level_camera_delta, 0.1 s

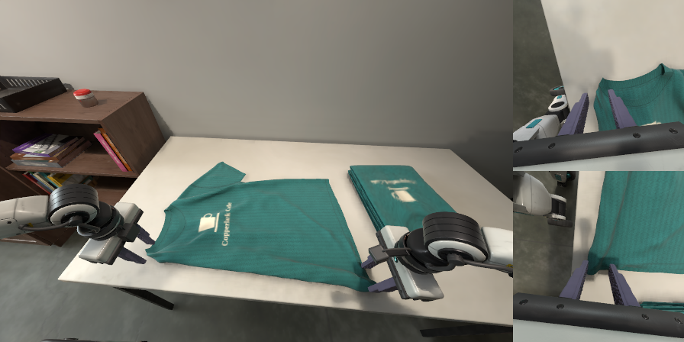R 305 519 128, 0 100 4, 9 -4 100, 44. L -329 521 195, 1 100 6, 9 -6 99, 42. Base. Camera 575, 0 70 71, 100 0 0

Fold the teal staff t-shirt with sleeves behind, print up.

R500480515499500500500 L502481512498500500500 B500500500
